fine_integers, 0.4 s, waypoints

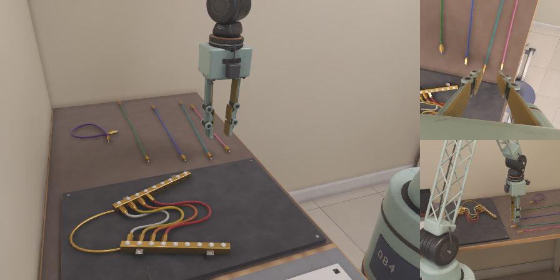R 417 -438 95, 4 0 -100, -100 -6 -4, 46. Base. Camera 751 384 547, -31 -82 -48, -94 34 2
41681,-43823,9511,-22707,21300,-501,4616,0,0,0

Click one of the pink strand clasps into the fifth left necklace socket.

37825,-46258,9511,-22715,22380,-742,4615,2,-22,-7
